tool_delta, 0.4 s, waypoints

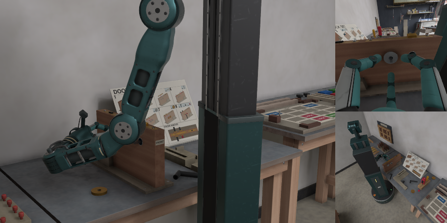R -186 427 1412, 82 8 56, 44 55 -71, 53, tips 0 -35 153, 30 18 153, -30 17 153. Base. Camera 592, 0 23 97, 100 0 0

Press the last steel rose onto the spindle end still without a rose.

R556450515461480522501t500500500i501500499m499501499 B500500500
